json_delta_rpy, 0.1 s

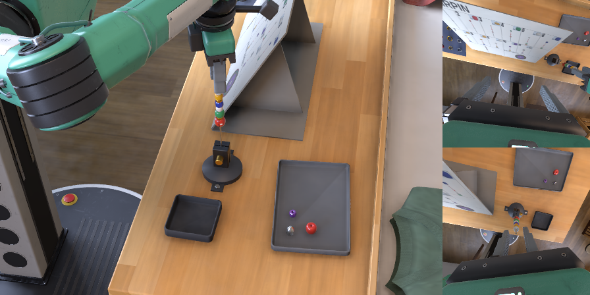R 456 -163 1082, 1 0 -100, 33 -94 0, 30. L 420 80 1219, 0 0 -100, 0 -100 0, 110. Camera 652 -1160 1901, -14 70 -70, 99 16 -3

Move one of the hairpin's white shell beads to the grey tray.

{"right": {"position": {"x": -0.3, "y": -0.2, "z": -4.9}}}
